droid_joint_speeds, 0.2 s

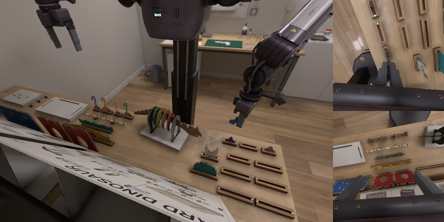R joints -18 134 24 119 -67 35 143, 413 -302 425, 0 0 -100, 0 100 0, 110. L joints 81 93 -113 123 -62 -17 9, 281 382 151, 0 0 -100, 96 -29 0, 6. Torso joints 857. Base. Camera 798 323 586, -68 -36 -64, -43 90 -5

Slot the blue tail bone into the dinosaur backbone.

[0.00, 0.00, 0.00, 0.00, 0.00, 0.00, 0.00, 0.00, 0.04, -0.44, 0.20, 0.36, -0.36, -0.10, 0.15, 1.00, 0.000, 0.000, 0.000, 0.00]
